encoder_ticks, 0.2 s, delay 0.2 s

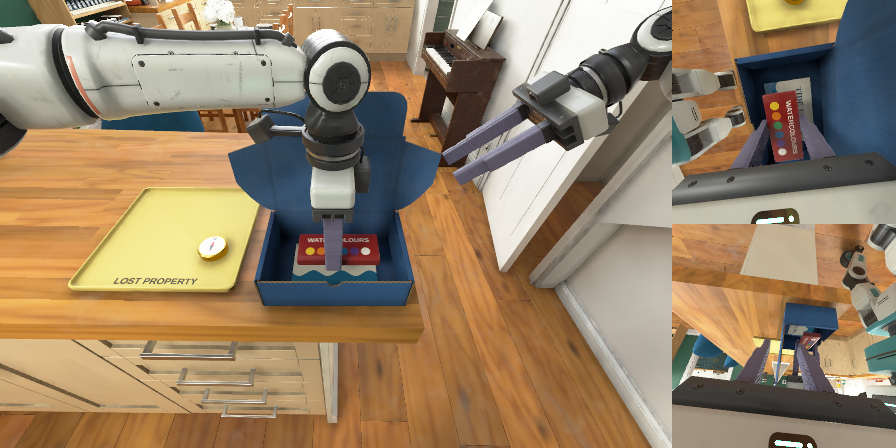R joints 78 49 -57 72 121 -91 -62, 537 -197 176, -1 76 -64, -100 1 3, 50. L joints 105 12 -97 89 105 -86 -15, 444 3 82, 0 0 -100, 100 0 0, 55. Torso joints 390. Base. Head 0 45. Camera 152 0 427, 71 0 -71, 0 -100 0
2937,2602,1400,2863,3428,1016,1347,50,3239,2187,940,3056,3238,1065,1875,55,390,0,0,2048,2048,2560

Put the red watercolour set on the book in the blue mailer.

2937,2602,1400,2863,3428,1016,1347,50,3201,2186,902,3067,3200,1117,1883,45,390,0,0,2048,2047,2560
